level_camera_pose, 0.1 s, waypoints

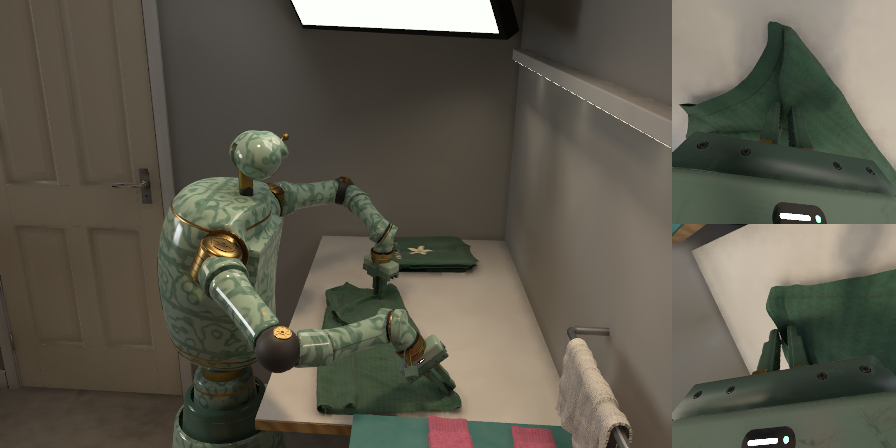R 253 852 1283, 64 77 2, -77 64 -3, 11. L 127 870 1819, -5 100 5, 67 7 -74, 13. Base. Camera 1708, 0 33 94, 100 1 0
R563713571564577502423564497011 L532718705495600505567507426013 B500500500

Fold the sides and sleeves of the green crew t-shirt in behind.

R562713571564577502423564497006 L532718704495600507567508426011
